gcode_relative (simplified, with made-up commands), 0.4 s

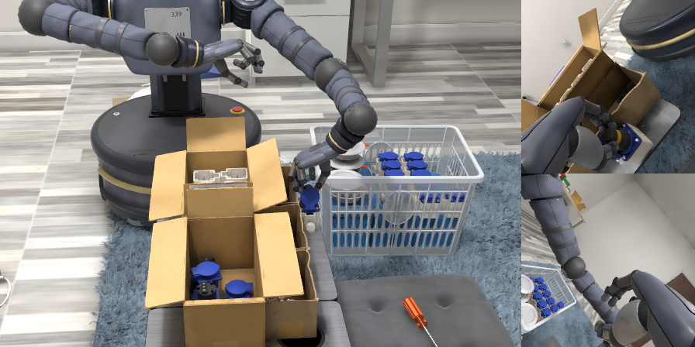R 450 204 612, 2 66 -75, -40 69 60, 30, tips 15 24 124, 24 69 125, 6 69 125, -10 40 66, -22 39 60. L 581 338 372, 10 -3 -99, 27 96 -1, 14, tips 16 -34 123, 25 -64 125, 6 -62 124, -10 -42 56, -22 -42 51. Camera 1984 112 1254, -86 7 -51, 7 100 1

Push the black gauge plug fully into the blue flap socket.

T1 G91 G1 X0.7 Y0.1 Z-0.1 A0.0 B0.0 C0.0 S29.7
T2 G91 G1 X0.3 Y-1.2 Z9.2 A0.0 B0.0 C0.0 S0.4
